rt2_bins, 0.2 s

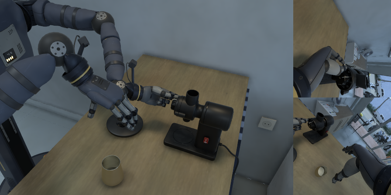R 568 -252 287, 0 0 -100, 100 0 0, 96, tips 15 -12 123, 21 106 124, 4 106 125, -13 107 122, -28 104 102. L 733 21 169, 97 -24 0, -21 -82 53, 0, tips 16 -36 125, 16 -56 126, 7 -44 64, -10 -41 57, -22 -41 52. Base. Camera 730 -697 717, -12 78 -61, 99 17 1

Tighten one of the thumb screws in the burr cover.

0 128 128 128 128 128 128 0 128 128 128 128 128 128 128 128 128 128 128 128 128 128 128 128 128 128 126 128 128 255 129 136 130 127 120 130 128 128 130 128 129 129 128 128 129 128 128 128
